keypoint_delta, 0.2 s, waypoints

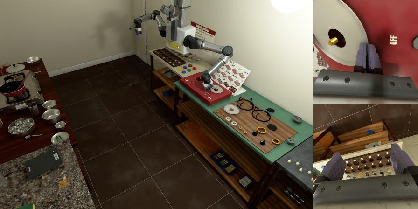R -237 1027 2658, 0 100 0, -41 0 91, 94. L 543 1298 1845, 36 93 8, -91 37 -18, 5. Base. Camera 2165, -1 63 78, 100 1 0

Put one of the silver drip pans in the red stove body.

R500500500 L500500500490504498510496502 B500500500
